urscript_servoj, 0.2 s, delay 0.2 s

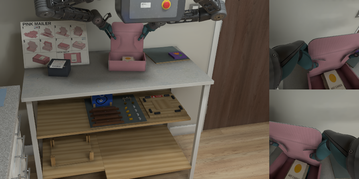R joints 35 56 -81 132 2 -58 115, 384 -74 1076, 7 54 -84, 98 -21 -5, 3, tips 15 27 124, 20 45 124, 4 46 125, -13 52 121. L joints 49 61 -85 122 32 -32 81, 416 88 1080, -14 -53 -84, -98 20 4, 2, tips 16 -32 124, 24 -48 125, 4 -49 124, -13 -58 120. Torso joints 754. Base. Camera -1503 495 1732, 85 -25 -47, -26 -96 4
servoj([0.6131, 0.9783, -1.4055, 2.3024, 0.0415, -1.0085, 2.0027]) # right
rq_move(246) # right
set_thumb([0.015, 0.027, 0.124]) # right
set_index([0.020, 0.045, 0.124]) # right
set_middle([0.004, 0.046, 0.125]) # right
set_ring([-0.013, 0.052, 0.121]) # right
servoj([0.8483, 1.0667, -1.4871, 2.1374, 0.5661, -0.5564, 1.4103]) # left
rq_move(250) # left
set_thumb([0.016, -0.032, 0.124]) # left
set_index([0.024, -0.048, 0.125]) # left
set_middle([0.004, -0.049, 0.124]) # left
set_ring([-0.013, -0.058, 0.120]) # left
set_torso([0.754])
set_base([0.000, 0.000, 0.0000])

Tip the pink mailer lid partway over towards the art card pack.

servoj([0.4618, 0.9504, -1.4689, 2.3406, -0.4326, -1.1044, 2.0905]) # right
rq_move(255) # right
set_thumb([0.014, 0.043, 0.120]) # right
set_index([0.020, 0.037, 0.120]) # right
set_middle([0.005, 0.039, 0.121]) # right
set_ring([-0.013, 0.050, 0.120]) # right
servoj([0.4807, 1.1388, -1.2856, 2.2267, -0.0699, -0.4531, 1.7047]) # left
rq_move(255) # left
set_thumb([0.017, -0.054, 0.116]) # left
set_index([0.019, -0.035, 0.119]) # left
set_middle([0.005, -0.043, 0.121]) # left
set_base([0.000, 0.000, 0.0002])
